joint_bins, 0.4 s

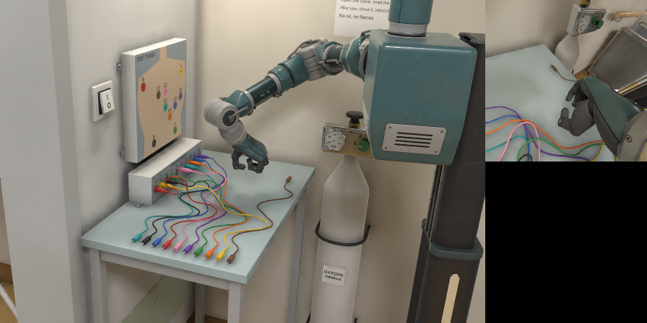R joints 67 65 -94 104 -106 105 32, 375 -379 70, 16 -27 -95, -95 -30 -8, 7, tips 17 31 106, 18 63 108, 6 43 74, -10 41 66, -21 39 59. Torso joints 751. Base. Camera 222 1074 656, 11 -93 -36, -99 -13 4

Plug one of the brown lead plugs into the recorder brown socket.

114 163 130 126 147 117 145 53 127 120 129 127 135 128 128 128 128 128 128 128 128 128 128 128 128 128 128
